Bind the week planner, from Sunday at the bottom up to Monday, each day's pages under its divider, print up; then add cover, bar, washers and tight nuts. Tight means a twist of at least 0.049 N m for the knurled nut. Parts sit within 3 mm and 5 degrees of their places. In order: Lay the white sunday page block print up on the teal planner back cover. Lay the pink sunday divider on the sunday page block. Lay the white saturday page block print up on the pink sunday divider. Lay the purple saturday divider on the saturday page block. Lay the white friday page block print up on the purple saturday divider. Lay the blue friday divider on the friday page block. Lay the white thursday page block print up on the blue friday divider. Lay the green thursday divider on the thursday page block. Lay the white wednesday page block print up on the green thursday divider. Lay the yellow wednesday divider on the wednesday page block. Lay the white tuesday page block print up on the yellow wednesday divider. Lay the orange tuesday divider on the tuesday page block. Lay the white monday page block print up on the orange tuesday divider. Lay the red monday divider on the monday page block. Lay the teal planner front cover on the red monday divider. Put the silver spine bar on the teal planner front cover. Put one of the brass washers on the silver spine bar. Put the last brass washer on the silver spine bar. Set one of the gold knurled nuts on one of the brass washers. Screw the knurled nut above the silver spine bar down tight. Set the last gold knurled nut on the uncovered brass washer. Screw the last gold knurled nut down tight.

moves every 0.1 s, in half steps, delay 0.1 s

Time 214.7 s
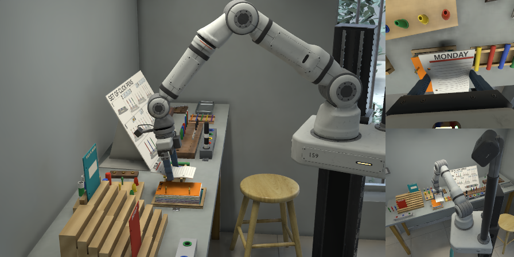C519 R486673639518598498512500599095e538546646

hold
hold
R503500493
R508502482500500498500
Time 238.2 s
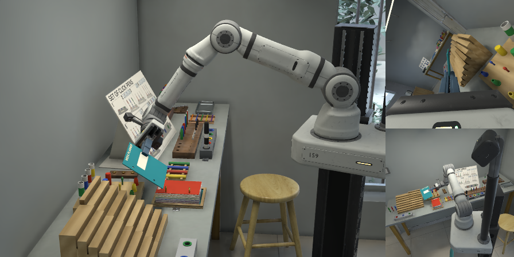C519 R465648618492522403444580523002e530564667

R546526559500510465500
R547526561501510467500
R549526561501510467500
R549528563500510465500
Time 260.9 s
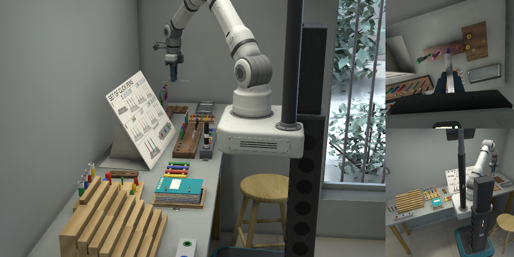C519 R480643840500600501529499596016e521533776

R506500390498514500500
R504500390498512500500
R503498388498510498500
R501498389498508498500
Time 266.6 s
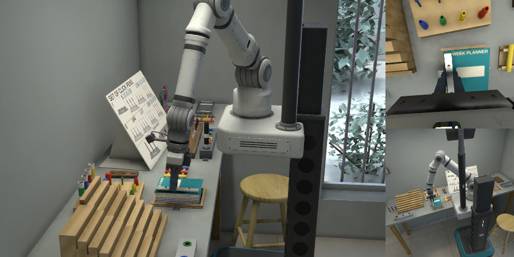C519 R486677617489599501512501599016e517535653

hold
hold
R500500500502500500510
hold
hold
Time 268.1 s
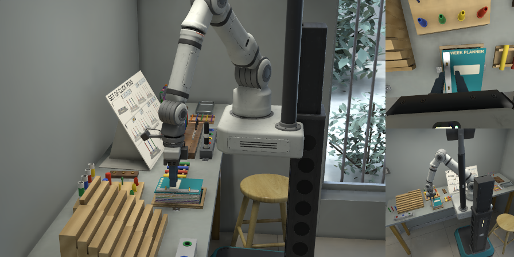C519 R487671619500600500507500600026e515533657

R481476595500486500495
R479480605500488500500
R481476607502490500500
R483470606502492500500
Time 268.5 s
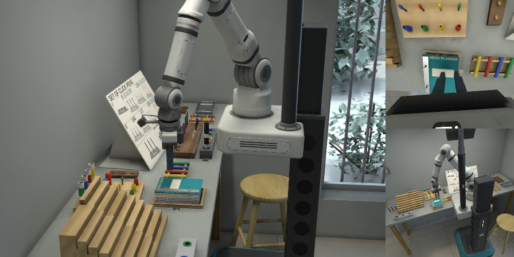C519 R483665639500600499496501600021e514525669

R483466606500492500500
R485466606500492502500
R485466604502494502500
R485466604
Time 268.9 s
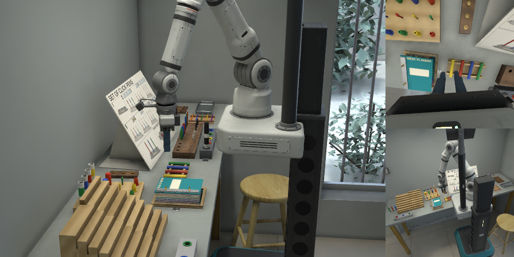C519 R480658662500600499490501599021e515517685

R485466606
R485466606
R487468606
R490472607
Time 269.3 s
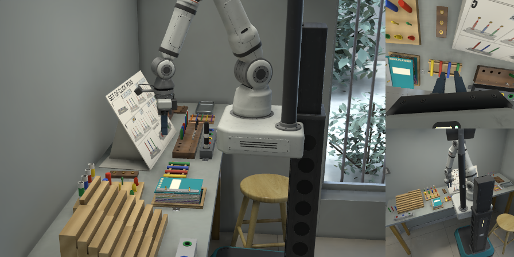C519 R476651685500600499489501599021e519512699

R492474609502502500500
R494476610502504500500
R496480610502504500500
R499482611502504500500
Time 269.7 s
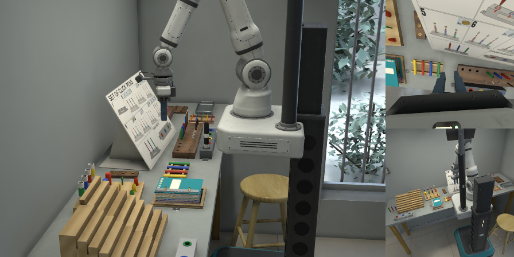C519 R475646708500600499491501600021e524508711

R501486613502506500500
R503488612
R505490612502504500500
R507494611502504500500
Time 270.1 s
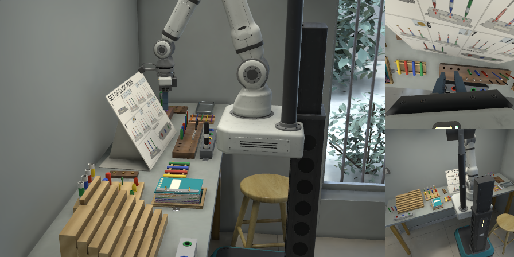C519 R476643732500600499494501600021e528507720

R509496613
R511498612502502500500
R513500612
R511500612502500500500
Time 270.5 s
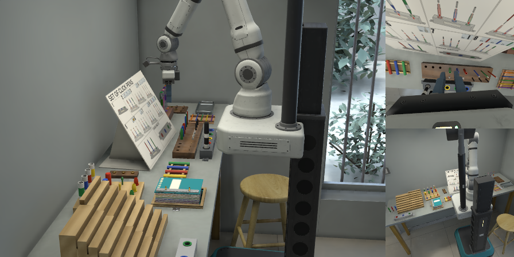C519 R478642755500600499496501600021e528508729

R510500615502498500500
R509500613502496500500
R508500613502492500500
R508500613502490500500
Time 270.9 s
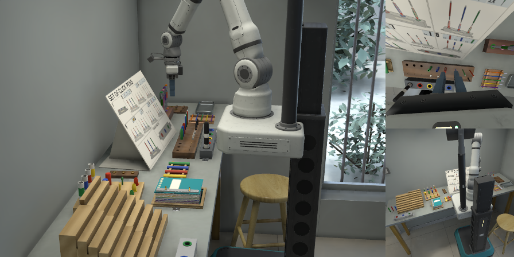C519 R481642779500600499493501600021e527511740

R508502613502490500500
R506502614502488500500
R506502614502486500500
R506500614502484500500
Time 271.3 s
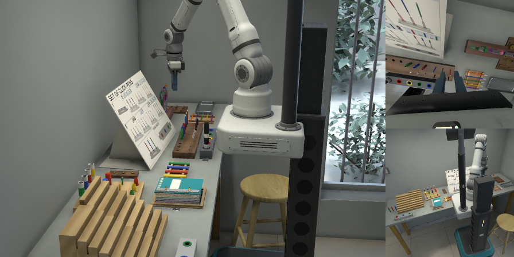C519 R482643803500600499485501599021e525516752

R503500612502484500500
R501502611502482500500
R501502611502480500500
R503502612500480500500
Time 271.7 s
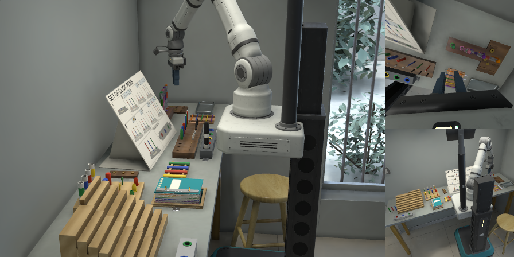C519 R483643828500600500472500596021e523524766

R503502612500480500500
R501502613502478500500
R501502611502476502500
R500510609502476502500
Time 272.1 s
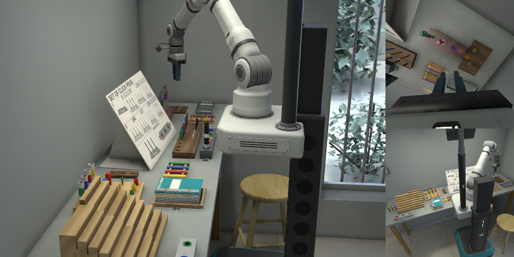C519 R483643852500600500457501590021e522535780

R499526603502476500500
R496556583500474500500
R497584558500472500500
R495602530502482500500
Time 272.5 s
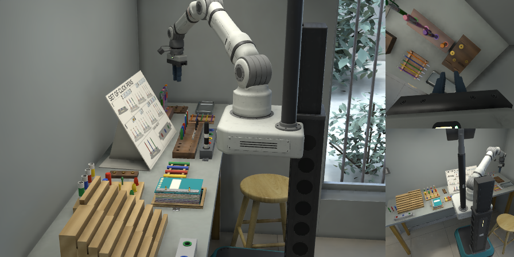C519 R483652872500600499440501580021e520553793

R492606510
R492598502502498502500
R494584501
R496558501
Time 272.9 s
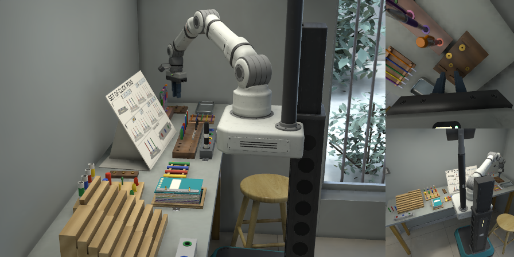C519 R482673874500600500435500576021e518568800

R498534498
R500514498
hold
R500500500
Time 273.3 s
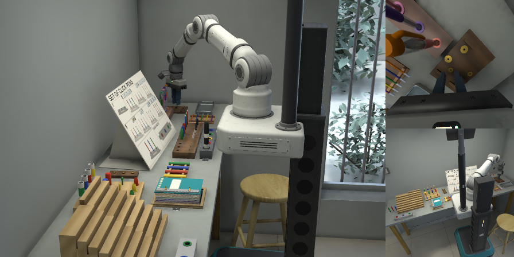C519 R482680874500600500435500576021e517574801

hold
R500502500
R498508502
R498518502
R498526502
R498530502
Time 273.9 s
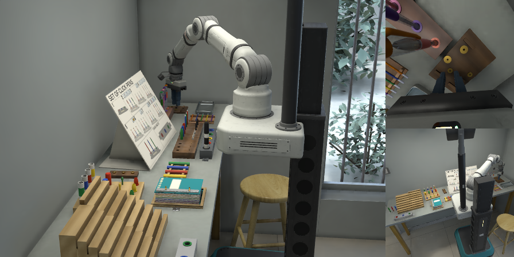C519 R482682875500600500435500576021e516576802

R498526502
R500520502
R500510500
R500504500
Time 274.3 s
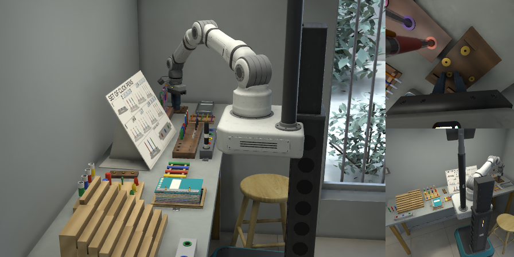C519 R481688875500600500435500576021e516580803

R500502500
hold
R500502500500500500492
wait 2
R500500500500500500494
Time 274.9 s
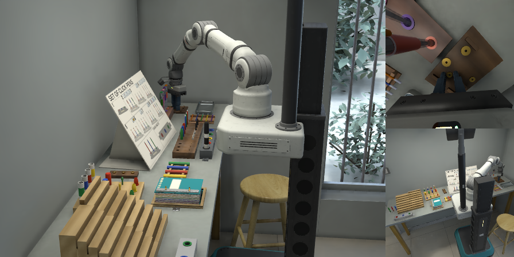C519 R481688875500600500435500576015e516580803

hold
R500502500500500500494
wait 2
R500490500
R500476500
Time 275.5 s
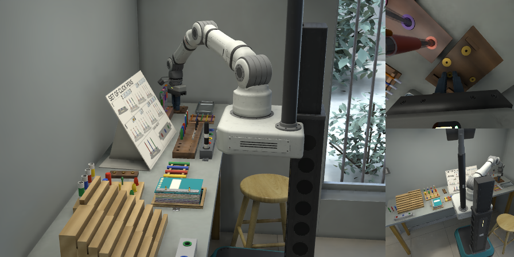C519 R481688875500600500435500576014e516580803

R500454500
R502436500
R504414499
R506400499500502500500
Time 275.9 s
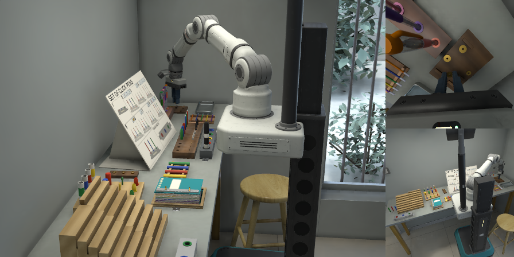C519 R482677875500600500435500576014e516574802

R507392496500508500500
R506392490500516500500
R506402472498518500500
R504414448498514500500
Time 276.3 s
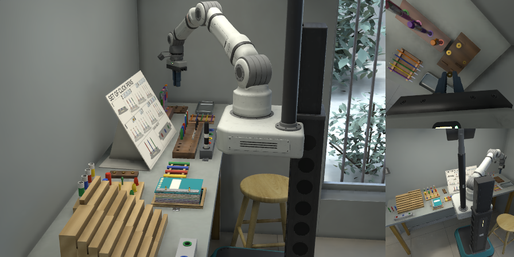C519 R483654873500600501442499581014e519560797

R502442421500512498500
R500468402500510498500
R500488393498510500500
R500496391498508500500
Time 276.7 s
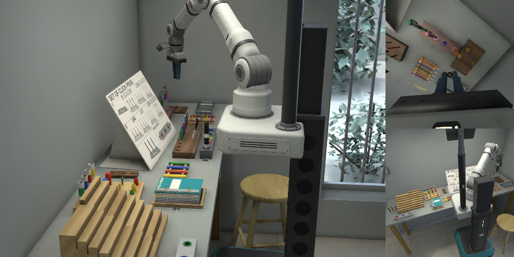C519 R483643856500600500449500586014e521541785

R500498391500508500500
R498498392500506500500
R498498392498506500500
R500498391498506500500
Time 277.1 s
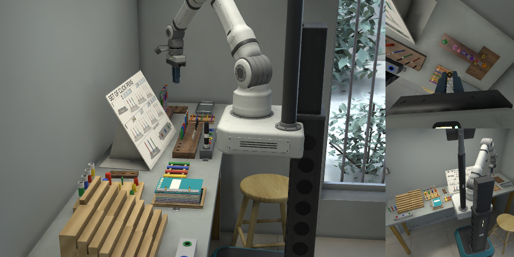C519 R483643832500600501454499589014e523528771

R498498392
R496498392500502498500
R496498392
R496500392498500500500
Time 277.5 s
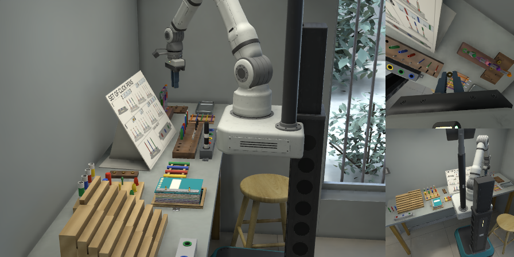C519 R482643809500600501456500590014e524519758

R493500391
R493498391498498500500
R492498393500494500500
R490498394500492500500
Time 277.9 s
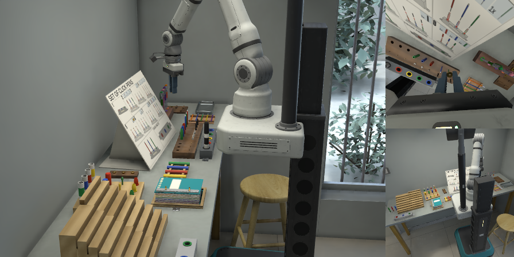C519 R481642785500600500455500589014e526513746

R489500392498492500500
R489500392498490500500
R488500392498488500500
R486498394498486500500
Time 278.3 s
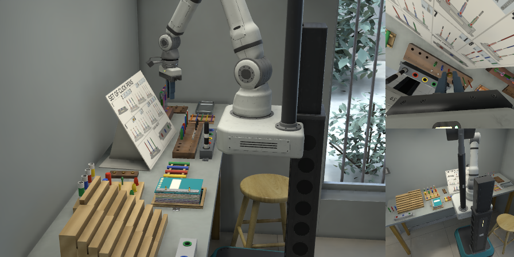C519 R479642762500600501449499586014e527509734

R486500394498484500500
R486502392498482500500
R488504392498482500500
R488506392498482500500
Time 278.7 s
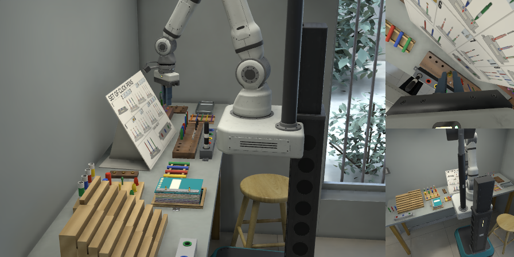C519 R476643739500600501439500579014e528508725

R488508392498482500500
R491510391498480500500
R494514393498480500500
R494516393498482500500
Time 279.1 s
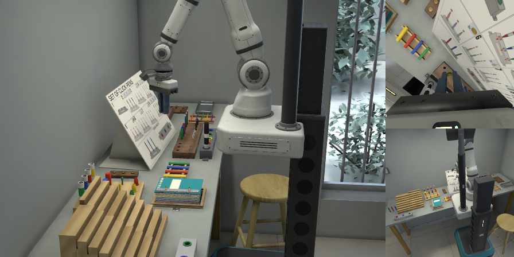C519 R474645716500600500429499570014e526508716

R494520393500482498500
R494522393500482498500
R496524392498484500500
R498526394498486500500
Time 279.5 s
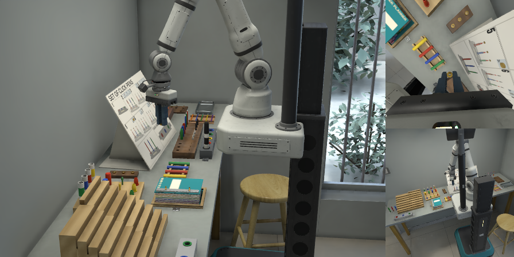C519 R474649693500600501420500560014e521510706

R503528395498486500500
R503532395498486500500
R503534395498488500500
R502534393498490500500
